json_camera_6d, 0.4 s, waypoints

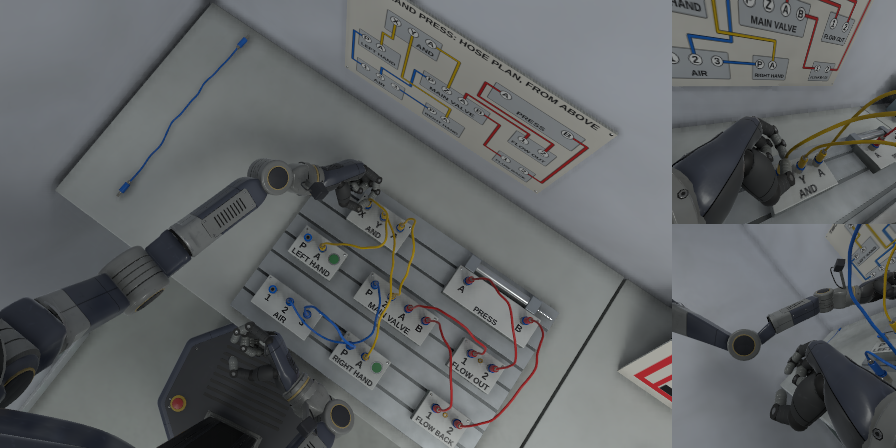R -199 230 1063, -99 -13 5, 13 -99 -9, 13, tips 17 27 106, 18 67 108, 6 43 74, -10 40 66, -21 39 60. L 74 -46 1192, 56 59 58, -64 75 -15, 0, tips 19 -36 106, 21 -50 107, 7 -44 64, -10 -41 57, -22 -41 51. Base. Camera 1237, 0 -20 -98
{"right": {"position": [-0.199, 0.230, 1.063], "rotation": [-0.065, 0.086, -0.994, 0.128, -0.987, -0.094], "gripper": 0.013, "thumb": [0.017, 0.027, 0.106], "index": [0.018, 0.067, 0.108], "middle": [0.006, 0.043, 0.074], "ring": [-0.010, 0.040, 0.066], "little": [-0.021, 0.039, 0.060]}, "left": {"position": [0.074, -0.046, 1.192], "rotation": [0.527, 0.283, -0.801, -0.640, 0.753, -0.155], "gripper": 0.000, "thumb": [0.019, -0.036, 0.106], "index": [0.021, -0.050, 0.107], "middle": [0.007, -0.044, 0.064], "ring": [-0.010, -0.041, 0.057], "little": [-0.022, -0.041, 0.051]}, "base": [0.000, 0.000, 0.000]}

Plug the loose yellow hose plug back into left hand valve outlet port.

{"right": {"position": [-0.200, 0.231, 1.063], "rotation": [-0.065, 0.087, -0.994, 0.127, -0.987, -0.095], "gripper": 0.013, "thumb": [0.018, 0.027, 0.106], "index": [0.018, 0.067, 0.108], "middle": [0.006, 0.043, 0.074], "ring": [-0.010, 0.040, 0.066], "little": [-0.021, 0.039, 0.059]}, "left": {"position": [0.073, -0.045, 1.193], "rotation": [0.526, 0.284, -0.802, -0.641, 0.752, -0.154], "gripper": 0.000, "thumb": [0.018, -0.046, 0.101], "index": [0.021, -0.043, 0.102], "middle": [0.007, -0.045, 0.063], "ring": [-0.011, -0.042, 0.056], "little": [-0.021, -0.041, 0.051]}, "base": [0.000, 0.000, 0.000]}
